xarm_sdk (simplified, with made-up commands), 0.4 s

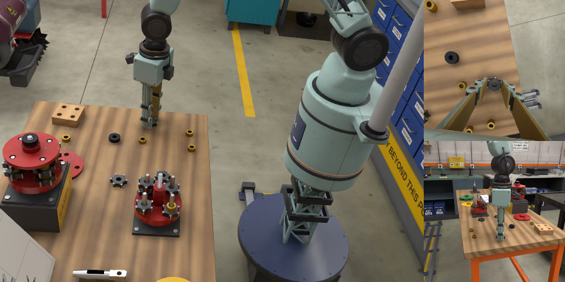R 654 60 28, 0 0 -100, -36 -93 0, 42. Camera 615 1255 924, -11 -77 -63, -99 4 13
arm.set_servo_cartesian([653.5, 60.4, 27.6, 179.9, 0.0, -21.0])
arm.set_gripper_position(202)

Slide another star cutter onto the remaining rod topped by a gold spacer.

arm.set_servo_cartesian([652.1, 66.4, 37.5, 179.9, 0.0, -21.0])
arm.set_gripper_position(157)
